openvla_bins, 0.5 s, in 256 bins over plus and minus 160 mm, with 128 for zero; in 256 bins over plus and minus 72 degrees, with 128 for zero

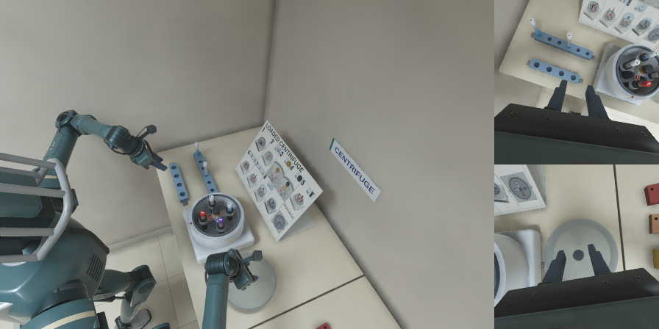R 10 350 923, 40 40 83, 51 65 -56, 43. L -323 -3 1062, 41 40 82, 50 65 -57, 36. Base. Camera 1050, 3 -67 -75

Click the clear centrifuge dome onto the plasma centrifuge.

128 128 128 128 128 128 99 116 123 131 127 127 127 84 128 128 128
